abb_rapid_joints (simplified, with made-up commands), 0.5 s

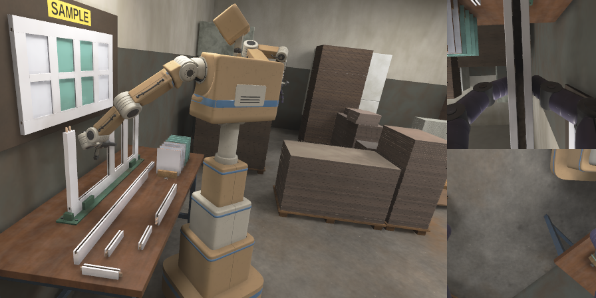R joints 116 2 71 133 84 30 39, 171 -496 1228, 0 0 -100, 0 100 0, 126, tips 0 -74 146, 0 74 147. L joints 15 56 -59 37 16 66 -29, 390 495 955, 70 -62 -34, 66 75 0, 11, tips 0 13 145, 0 -14 145. Torso joints 681. Base. Camera -1103 927 1453, 74 -60 -30, -60 -79 11
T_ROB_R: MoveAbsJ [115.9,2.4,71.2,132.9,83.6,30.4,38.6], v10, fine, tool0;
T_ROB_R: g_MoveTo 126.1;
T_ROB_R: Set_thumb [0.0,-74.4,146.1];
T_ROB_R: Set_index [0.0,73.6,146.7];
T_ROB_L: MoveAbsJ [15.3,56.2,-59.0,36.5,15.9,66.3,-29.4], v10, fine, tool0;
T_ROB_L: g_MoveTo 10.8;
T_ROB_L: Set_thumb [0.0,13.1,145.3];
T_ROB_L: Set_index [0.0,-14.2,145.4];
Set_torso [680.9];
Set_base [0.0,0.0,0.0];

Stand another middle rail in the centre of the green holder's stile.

T_ROB_R: MoveAbsJ [115.9,2.4,71.2,133.0,83.5,30.4,38.5], v10, fine, tool0;
T_ROB_L: MoveAbsJ [15.4,56.2,-59.1,36.4,15.8,66.4,-29.4], v10, fine, tool0;
T_ROB_L: g_MoveTo 18.4;
T_ROB_L: Set_thumb [0.0,18.9,145.8];
T_ROB_L: Set_index [0.0,-18.9,145.8];
Set_base [-0.1,0.1,0.0];
